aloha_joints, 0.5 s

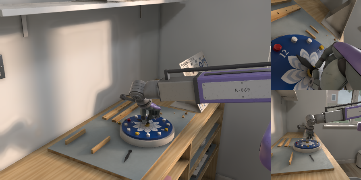R joints -8 78 118 -37 -83 101, 652 -31 70, 0 0 -100, 6 -100 0, 0, tips 18 38 103, 19 58 103, 6 36 86, -9 31 78, -19 32 70. Torso joints 693. Base. Camera 69 958 650, 52 -79 -34, -83 -55 1
[-0.135, 1.365, 0.118, -0.652, -1.454, 1.758, 0.00, 0.018, 0.038, 0.103, 0.019, 0.058, 0.103, 0.006, 0.036, 0.086, -0.009, 0.031, 0.078, -0.019, 0.032, 0.070, 0.693, 0.000, 0.000, 0.000]

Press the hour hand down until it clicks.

[-0.134, 1.355, 0.120, -0.651, -1.446, 1.761, 0.00, 0.018, 0.037, 0.105, 0.018, 0.058, 0.105, 0.006, 0.036, 0.087, -0.009, 0.031, 0.077, -0.018, 0.032, 0.070, 0.692, 0.000, 0.000, 0.000]
